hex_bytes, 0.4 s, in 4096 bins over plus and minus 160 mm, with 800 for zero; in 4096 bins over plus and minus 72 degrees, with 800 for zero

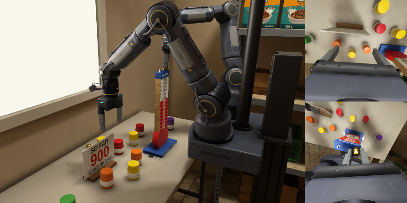R 64 192 1205, -11 99 2, 14 0 99, 25. L -169 404 976, 0 100 0, 46 0 89, 107. Base. Camera 626, 0 30 95, 100 -1 0

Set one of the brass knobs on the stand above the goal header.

803803802800800800A5480080080080080080006C800800800
